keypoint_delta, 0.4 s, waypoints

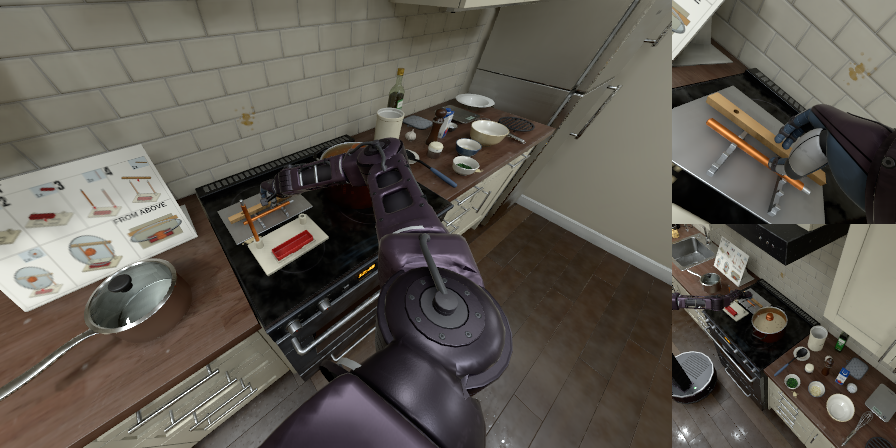R -224 512 558, -22 97 10, -62 -21 76, 19, tips 13 23 104, 20 55 105, 5 55 105, -8 34 55, -18 33 50. Base. Camera 576, 0 74 67, 100 0 0

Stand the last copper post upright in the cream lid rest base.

R498539507497499496498500497t500500500i500500500m500500501r500500500l500500500 B500500500
